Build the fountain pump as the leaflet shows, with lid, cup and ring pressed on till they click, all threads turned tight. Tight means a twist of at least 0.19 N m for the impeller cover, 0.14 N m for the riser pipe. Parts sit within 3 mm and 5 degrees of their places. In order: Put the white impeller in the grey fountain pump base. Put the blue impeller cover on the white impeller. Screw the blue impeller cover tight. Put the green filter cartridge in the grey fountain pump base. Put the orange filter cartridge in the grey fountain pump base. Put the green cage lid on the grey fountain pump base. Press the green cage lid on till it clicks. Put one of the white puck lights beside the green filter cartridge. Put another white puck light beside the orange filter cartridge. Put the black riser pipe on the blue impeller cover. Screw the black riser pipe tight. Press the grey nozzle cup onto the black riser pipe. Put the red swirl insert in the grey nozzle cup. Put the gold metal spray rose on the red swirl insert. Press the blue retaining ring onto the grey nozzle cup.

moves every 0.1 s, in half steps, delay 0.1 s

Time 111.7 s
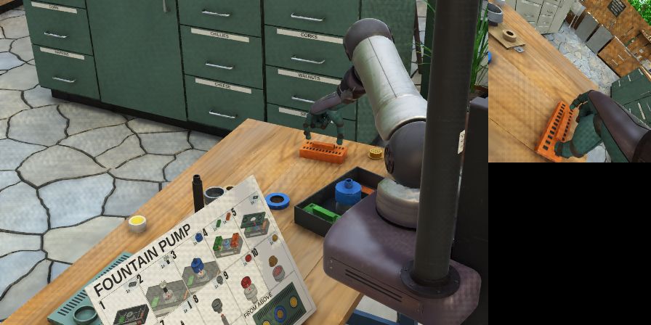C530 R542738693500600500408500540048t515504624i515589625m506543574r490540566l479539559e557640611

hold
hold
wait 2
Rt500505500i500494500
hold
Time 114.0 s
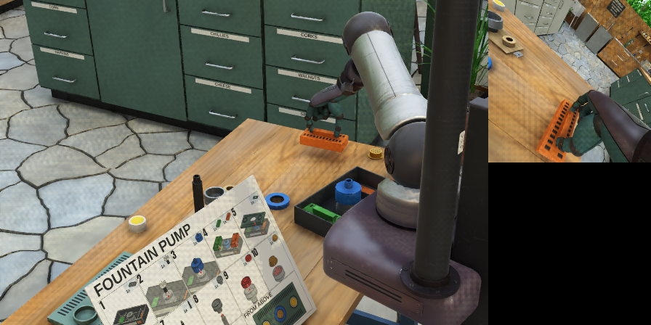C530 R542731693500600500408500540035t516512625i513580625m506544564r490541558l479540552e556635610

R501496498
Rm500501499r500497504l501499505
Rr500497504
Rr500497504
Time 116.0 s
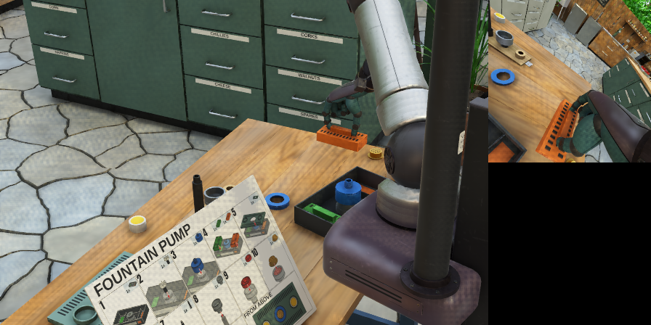C530 R553719671500600500416500555036t516512624i514580625m506545563r491534566l481535560e556610599

R551502377496522501500
R551512383496520501500
R547520393496518499500
R535526418498514499500
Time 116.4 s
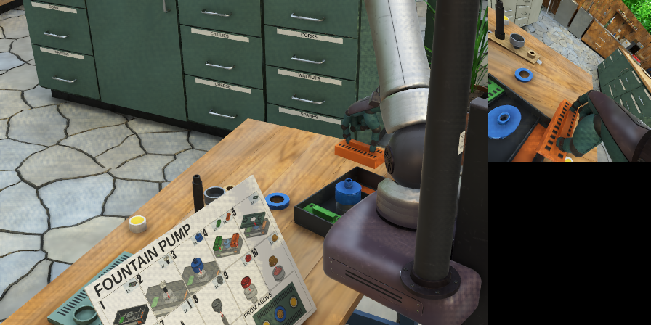C530 R562720651499600498424501565036t516512624i514580625m506545563r491534566l481535560e560598591

R524528444
R512520470
hold
hold
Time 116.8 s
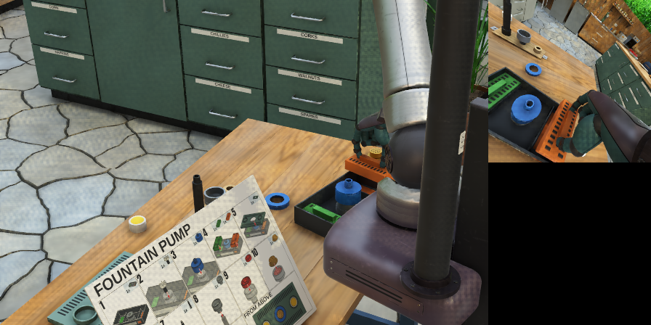C530 R566724642499600498427501569036t516512624i514580625m506545563r491534566l481535560e564597589

hold
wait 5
R500510500
R500522500500498500500
R500534500
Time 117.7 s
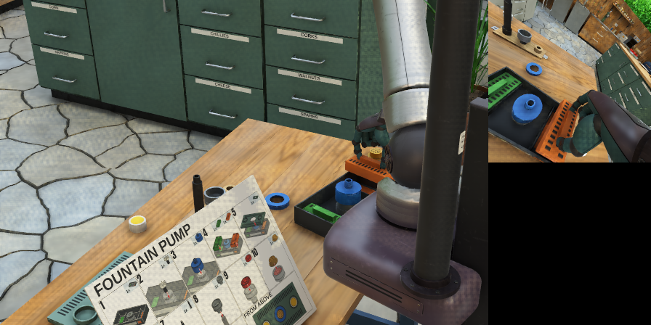C530 R566725642499600497427501569036t516512624i514580625m506545563r491534566l481535560e564597590

R501536498
R501538498
R501536498
R501536498
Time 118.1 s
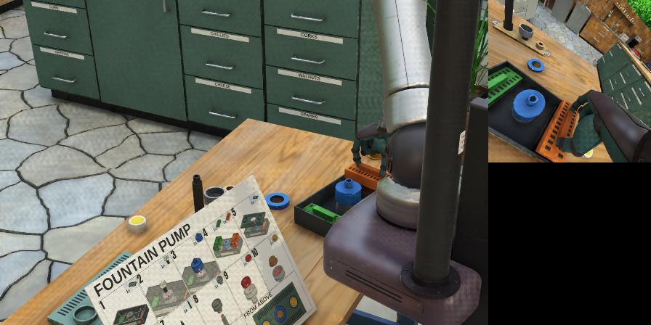C530 R566731642499600497427502568036t516512624i514580625m506545563r491534566l481535560e565601594

R501536498
R501530498
R501522498
R501512496
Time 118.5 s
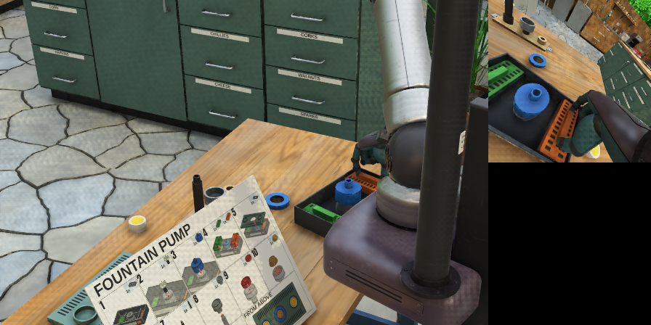C530 R566737642499600497427502568036t516512624i514580625m506545563r491534566l481535560e566606597

hold
hold
hold
R501500498
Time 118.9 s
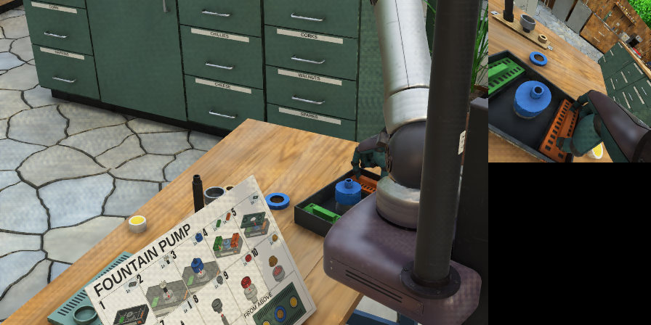C530 R566739642499600497427501568036t516512624i514580625m506545563r491534566l481535560e566607598

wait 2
Rt501522497i503479497l500499501
Rt500501500i500500501l500501500
Rt500498500i500502500l500501500
Rt500496500i500504500l501500500
Rt500490499i500509499m500499503r500502500l500501500
Ri501511499m500499507l500502499
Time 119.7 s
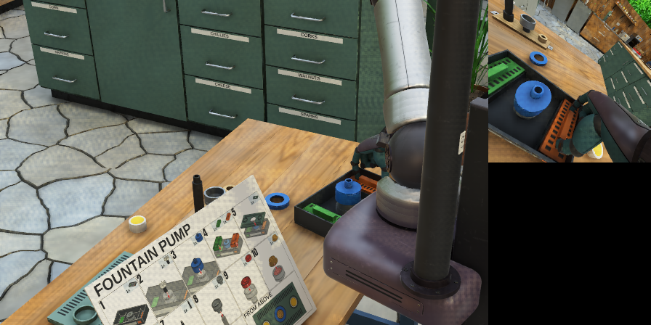C530 R566739642499600497427501568041t516508625i514583625m506545563r491534566l480535561e566607598

Rt499496500i501509500m500499509
Rt499501500i501500500r500502500l500502499
R501494498m500500505l500501500
R501484498t500502500l500501500
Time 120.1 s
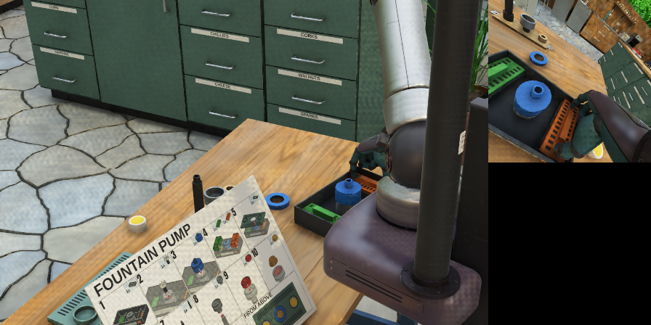C530 R566739642500600497427502568050t515502624i515592625m506543572r491536566l479538559e566607598

R501468498r500502500l500501500e488478484
R501452496
R501446496t500501500
R499448498r499502500
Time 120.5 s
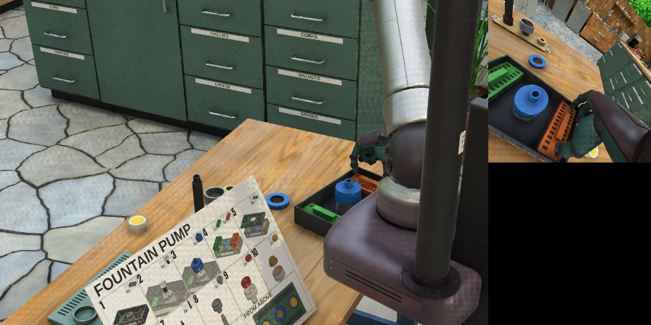C530 R566734642500600497427501568048t515503624i515590625m506543574r491538566l479539559e565604596

R501462498
hold
hold
hold
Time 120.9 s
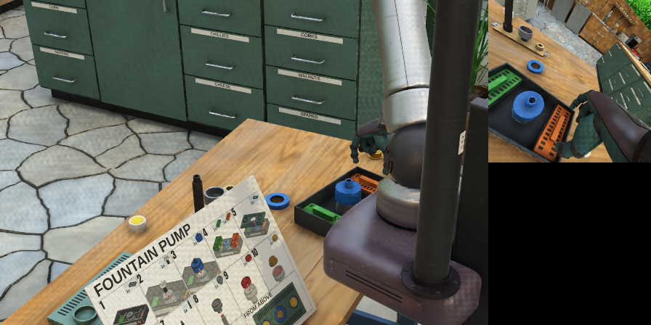C530 R566728642500600497427501568048t515504624i515590625m506543574r490540566l479539559e564600592

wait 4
Ri500501500m500500501
Rt500496501i502505501m499501512
Rt500490500i505511500m498514534
Rt500486499i506511500m499544547
Rt500488499i507510499m501558538
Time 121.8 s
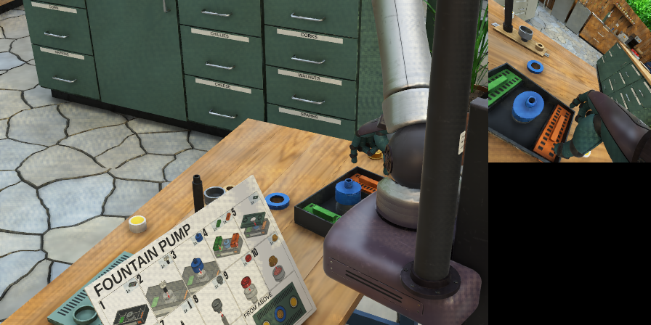C530 R566728642500600497427501568055t515500625i517595626m505544588r490540566l479539559e564599592

Ri504506499m502548517
Rm502526502
hold
hold
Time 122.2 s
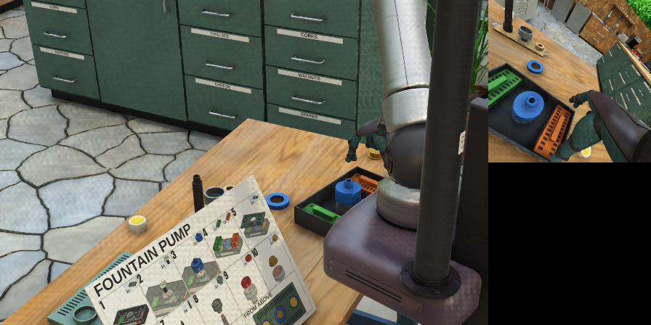C530 R566728642500600497427502568096t515488623i523606624m506603626r490540566l479539559e564599592

R495480495502504501500t500513501i500488501m500488500
R486462490502510501500t500517501m500488500
R464438480502518501500t500515501i500487500m500488500
R440426469500526500500i501489500m500488500
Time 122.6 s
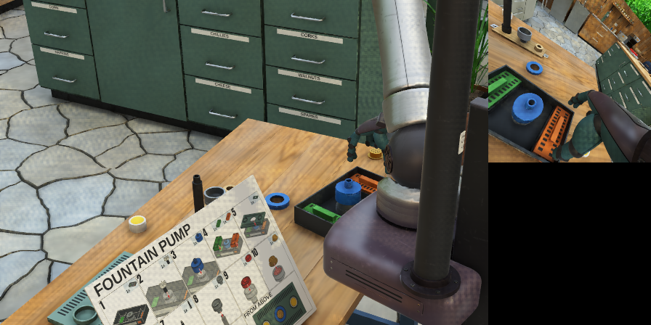C530 R565725642499600498428501570082t515499624i523596626m506597625r490540566l479539559e563597590

R415424455500530500500t500506500i501495500m500495500
R397432446500534500500t500504500i500495500m500495500
R384446439500534500500t500506500i500499500
R380460438501534498500t501515499i499493500m500493499r500501498l500501498
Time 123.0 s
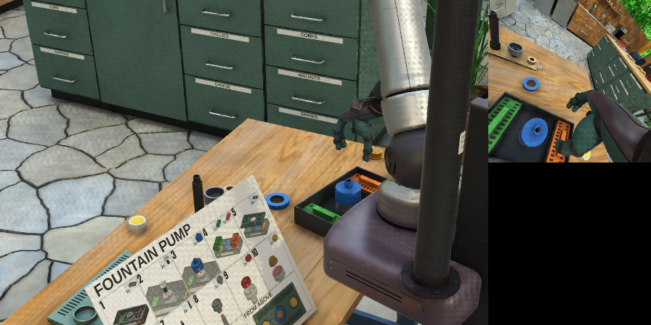C530 R552713636499600498441501580064t515508624i524587625m506588625r490540566l479539559e557585575

R379472435500534500500t500505500i500497500m500497500r500501500l500501500
R381480436500534500500t500496500i500499500m500499500l500500501
R389488438500532500500i500502500r500500501
R395492444500530500500
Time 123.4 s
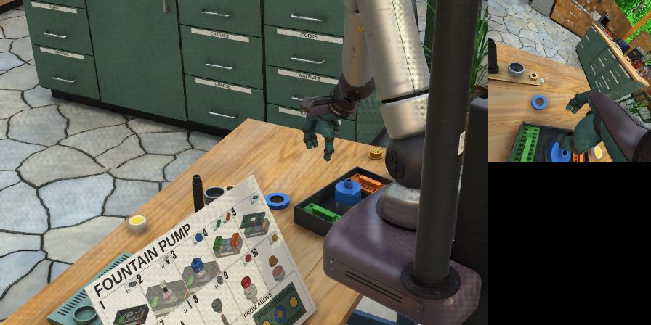C530 R532708625499600499458500591053t515515624i524583625m506583625r490540566l479540559e547579560

R401496447500528500500i500501500
R402498450500526500500
R398500449500526500500
R391502445502528501500
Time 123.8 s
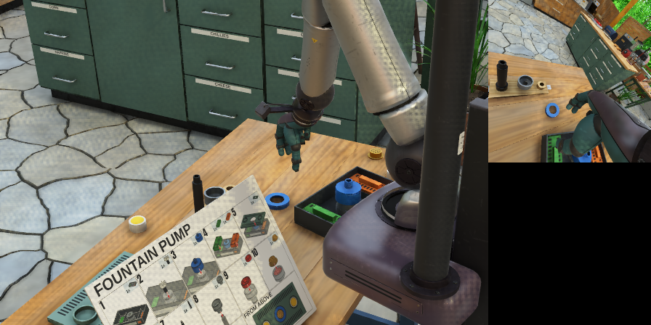C530 R515707616499600499474501597060t515509624i523584625m506584625r490540566l479539560e530580545

R382506440502532501500
R375508436502534501500
R373512435500534500500
R375516436500534500500e455544440
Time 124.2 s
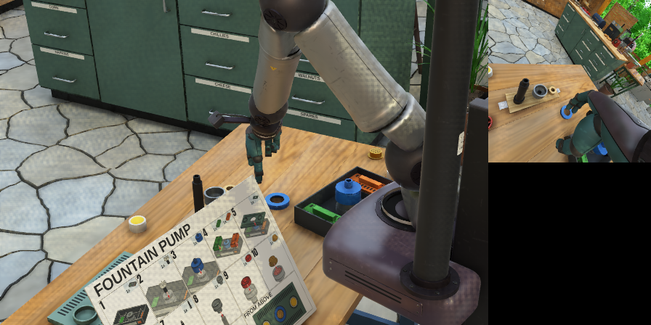C530 R495708606499600499492501600060t515509624i524584625m506584625r490540566l479539560e514588525

R377520436500534500500e462538466
R377524436500534500500e463536490
R377526436502536501500e462538510
R378530437500536500500e457544527
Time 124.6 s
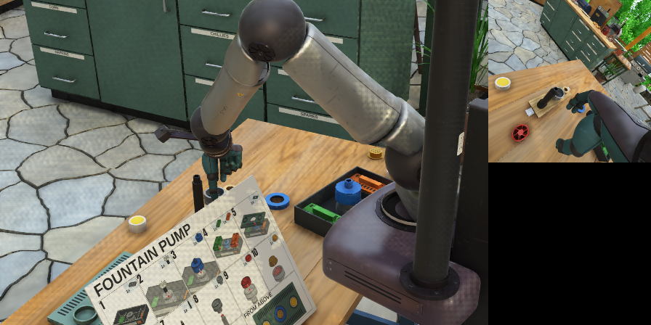C530 R474711595499600500512501599060t515509624i524584625m506584625r490540566l479539560e507595517

R380534439500536500500e451552540
R382540440500534500500e447562550
R384548441500534500500e443576555
R391556443500532500500e442588559
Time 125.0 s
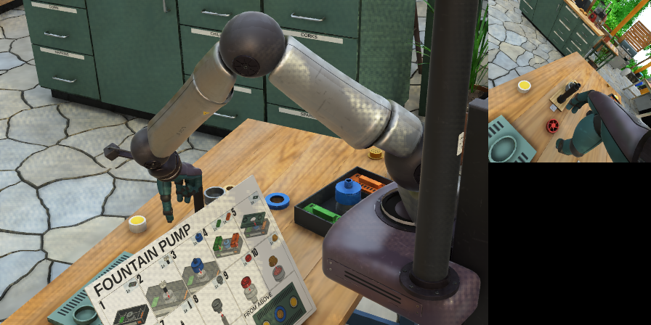C530 R453717584500600500533500594060t515509624i524584625m506584625r490540566l479539560e499603522

R400562449500530500500e444600561
R423560462499522502500e456590554
R451554476e469572545
R477536487e481546530
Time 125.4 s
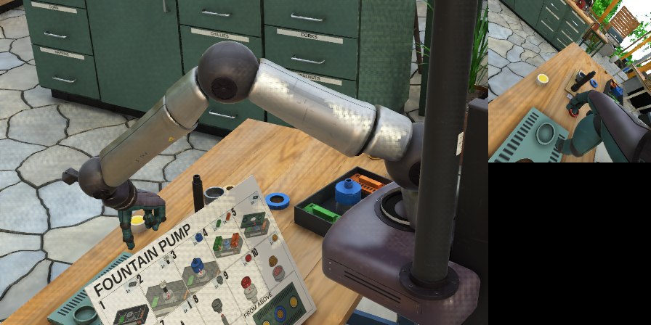C530 R435728575501600501549499587060t515509624i524584625m506584625r490540566l479539560e489619532

R491520493
R499506498
hold
hold
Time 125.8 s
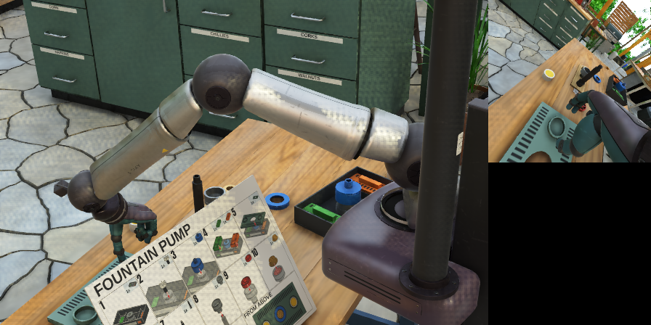C530 R432733573500600500551500586060t515509624i524584625m506584625r490540566l479539560e487624535

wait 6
R504498501
R506498502
hold
hold
hold
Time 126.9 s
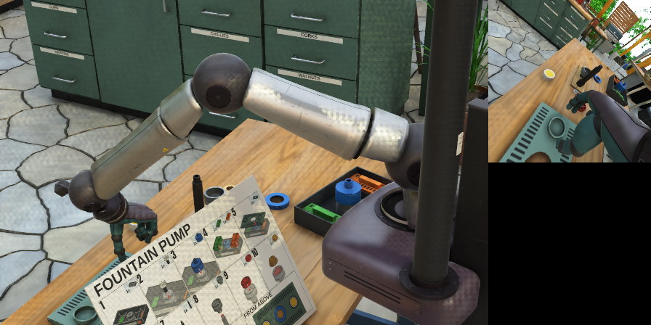C530 R432733574500600500550500586060t515509624i524584625m506584625r490540566l479539560e487624535

R504514501e495514511
R506532502e494524521
R508550502
R506556502
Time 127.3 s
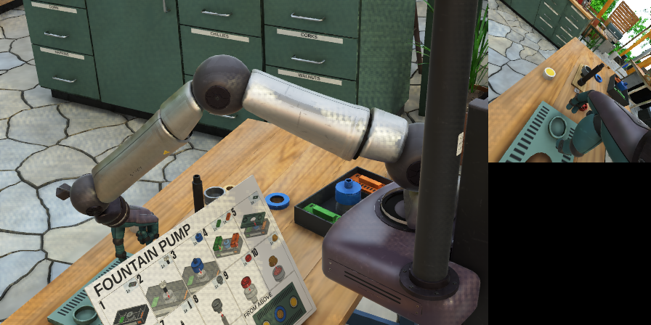C530 R432736574500600500550500586060t515509624i524584625m506584625r490540566l479539560e487625537

R504552501
R502540501
R502524499
hold
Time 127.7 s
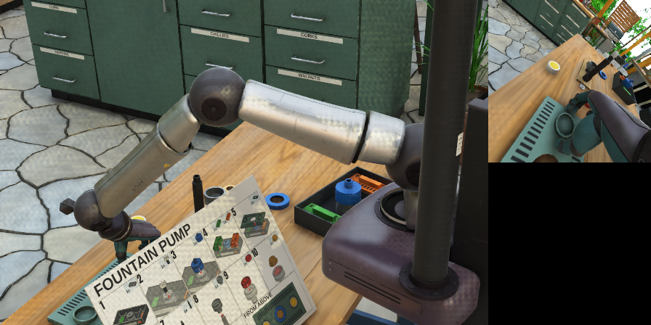C530 R433744574500600500550500586060t515509624i524584625m506584625r490540566l479539560e485631539

hold
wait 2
Rt500506500i500495500m500495500
hold
Ri500495500
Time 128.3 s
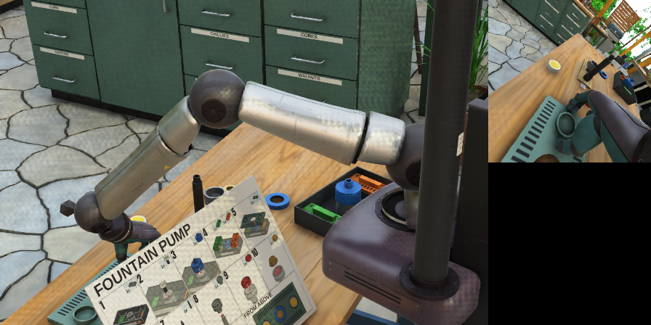C530 R433745574500600500550500586058t515510624i524582626m506583625r490540566l479539560e485632539

Rt500505500i501500500m500495500
Rt500505500m500495500
hold
Rt500505500m500496500
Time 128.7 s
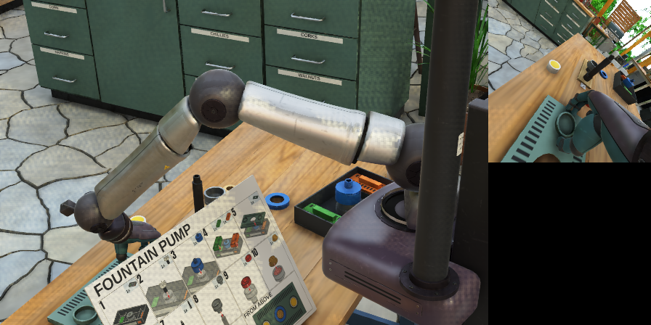C530 R433745574500600500550500586053t515512624i524583626m506577625r490540566l479539560e485632539

Ri499500500m500496500
Rt500505500m500496500
Ri499498500m500499500l500500499
R504502499t501509499i500495500m500497499r500500498l500500498
Rt501510499m500496499r500500497l501500497
R504494499t501512499i500494500m500494499r500500497
R502482499t500512499i499493500m500494499r500500497l501501497
